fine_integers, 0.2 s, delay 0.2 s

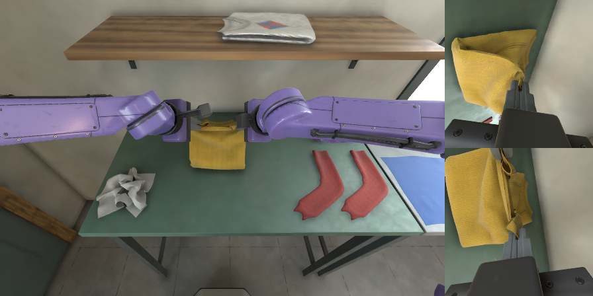R 544 -56 149, 66 27 -70, 73 -1 69, 4. L 545 77 148, 65 -31 -69, 73 -1 69, 3. Base. Head 0 48. Camera 129 0 513, 67 0 -74, 0 -100 0
54356,-5632,14900,17566,19449,9906,366,54516,7657,14812,17867,15566,4011,343,0,0,0,-4,8366

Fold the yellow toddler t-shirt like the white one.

60185,-5710,12516,17106,19113,10265,0,60384,7665,12466,17533,15127,4436,0,1,1,-3,-2,8364
